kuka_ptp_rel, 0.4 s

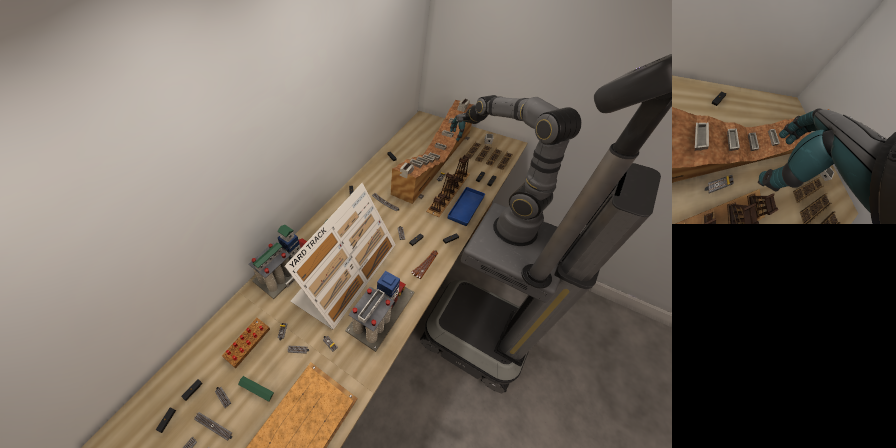R joints 11 -1 -26 115 3 28 12, 425 -243 224, 13 13 -98, 67 -74 -1, 53, tips 13 6 105, 18 72 105, 3 72 105. Torso joints 572. Base. Camera 50 980 1091, 44 -48 -76, -80 -60 -8

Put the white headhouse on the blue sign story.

PTP_REL {A1 12.12, A2 12.01, A3 -4.38, A4 -10.47, A5 18.80, A6 2.87, A7 -22.45}
GRIP(53.5)
